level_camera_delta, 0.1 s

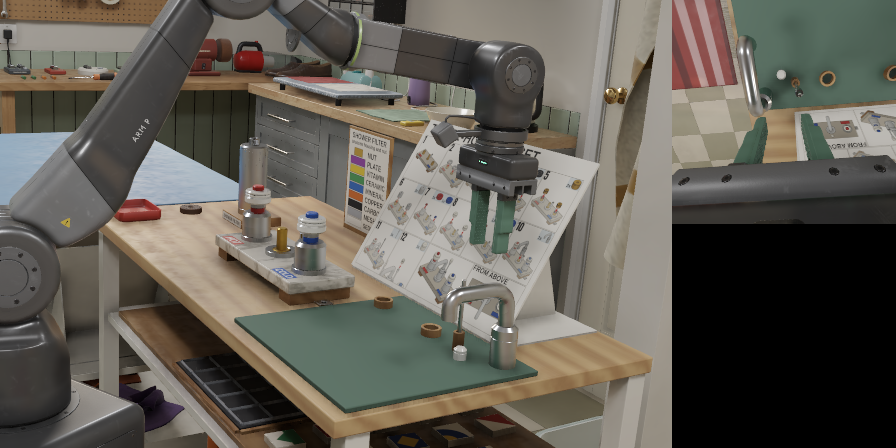R 224 321 1218, -1 100 0, -50 -1 87, 37. Base. Camera 495, 1 25 97, 100 -6 0

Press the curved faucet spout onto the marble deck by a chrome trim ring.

R524514475500500500500 B500500500
